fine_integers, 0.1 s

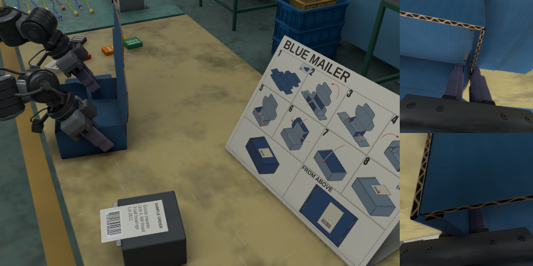R 627 -121 880, 56 2 -83, -4 100 0, 14. L 603 108 911, 50 1 -87, -3 100 0, 17. Base. Camera 691 -920 1489, 16 78 -60, 98 -20 0
62713,-12113,87953,-477,25481,123,1359,60266,10839,91118,-396,26216,58,1655,0,0,0

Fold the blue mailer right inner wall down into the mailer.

62420,-11965,86944,-412,25283,138,881,58911,12141,94524,-390,26301,83,0,-1,-5,-4
